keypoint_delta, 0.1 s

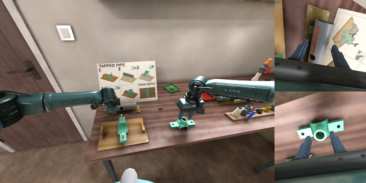R 264 430 363, 0 100 -1, -99 0 -14, 48. L -146 438 453, -9 84 54, -14 -55 82, 60. Base. Camera 504, 0 58 82, 100 0 0

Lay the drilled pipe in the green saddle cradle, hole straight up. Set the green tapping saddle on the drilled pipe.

R499522499501500501501500501 L498518512501500501501500501 B500500500
